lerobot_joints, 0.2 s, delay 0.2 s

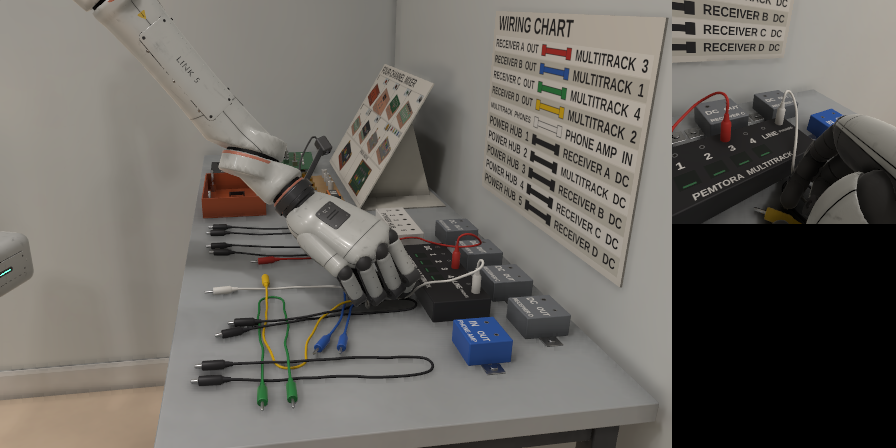R joints -28 39 104 -111 32 155, 733 261 1, 32 29 -90, 82 -57 11, 4, tips 24 48 155, 25 85 156, 9 62 106, -14 57 94, -30 56 84. Torso joints 449. Base. Camera 839 -590 422, -20 92 -34, 98 21 0
{"j1.pos": -27.6, "j2.pos": 39.0, "j3.pos": 104.2, "j4.pos": -110.7, "j5.pos": 31.6, "j6.pos": 155.1, "grip.pos": 3, "thumb_x.pos": 24.5, "thumb_y.pos": 48.2, "thumb_z.pos": 154.6, "index_x.pos": 25.5, "index_y.pos": 85.1, "index_z.pos": 156.4, "middle_x.pos": 9.1, "middle_y.pos": 61.8, "middle_z.pos": 105.5, "ring_x.pos": -13.8, "ring_y.pos": 56.8, "ring_z.pos": 93.7, "little_x.pos": -30.4, "little_y.pos": 55.8, "little_z.pos": 84.5, "t1.pos": 448.6, "forward.pos": 0.0, "left.pos": 0.0, "turn_left.pos": 0.0}

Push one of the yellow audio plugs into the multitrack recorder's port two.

{"j1.pos": -27.6, "j2.pos": 39.1, "j3.pos": 104.3, "j4.pos": -111.7, "j5.pos": 31.8, "j6.pos": 156.0, "grip.pos": 0, "thumb_x.pos": 24.5, "thumb_y.pos": 52.2, "thumb_z.pos": 154.6, "index_x.pos": 25.5, "index_y.pos": 81.6, "index_z.pos": 156.4, "middle_x.pos": 8.8, "middle_y.pos": 62.0, "middle_z.pos": 105.4, "ring_x.pos": -13.9, "ring_y.pos": 56.9, "ring_z.pos": 94.1, "little_x.pos": -30.2, "little_y.pos": 55.3, "little_z.pos": 85.0, "t1.pos": 448.6, "forward.pos": 0.0, "left.pos": 0.0, "turn_left.pos": 0.0}
